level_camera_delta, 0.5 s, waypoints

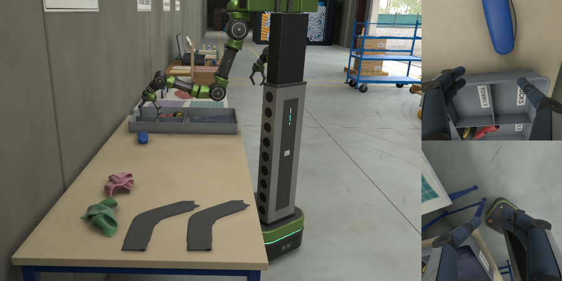R 358 509 2827, 0 100 0, 97 0 -24, 36, tips 0 -27 146, 12 26 147, -12 26 147. L -356 603 2225, 0 100 0, -98 0 20, 91, tips 0 55 145, 12 -54 147, -12 -54 147. Base. Camera 1556, 1 32 95, 100 -2 0

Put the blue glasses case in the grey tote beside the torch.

R500500500500500500501t500500500i500500500m500501500 L471534407500471500501t500500500i500500500m500500500 B500500500
